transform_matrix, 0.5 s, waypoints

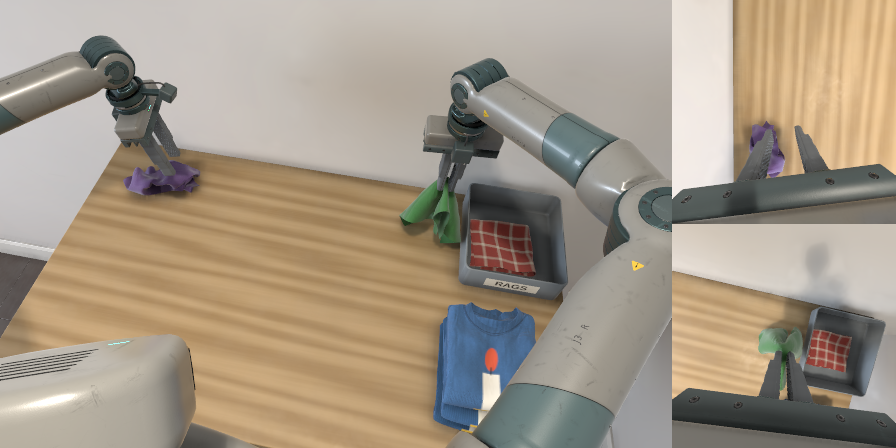R 738 -213 204, 10 1 -100, 14 -99 1, 10. L 669 357 167, 9 -14 -99, -97 -23 -6, 40. Base. Camera 55 -149 961, 57 13 -81, 26 -97 2
right matrix: 0.985 0.142 0.098 0.738 0.142 -0.990 0.007 -0.213 0.098 0.007 -0.995 0.204; gripper: 0.010
left matrix: 0.215 -0.972 0.091 0.669 -0.964 -0.227 -0.139 0.357 0.156 -0.058 -0.986 0.167; gripper: 0.040
base: 0.000 0.000 0.000

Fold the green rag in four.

right matrix: 0.949 0.304 0.079 0.723 0.305 -0.952 0.005 -0.183 0.077 0.019 -0.997 0.281; gripper: 0.005
left matrix: 0.161 -0.985 0.067 0.636 -0.902 -0.174 -0.395 0.335 0.400 0.003 -0.916 0.180; gripper: 0.041
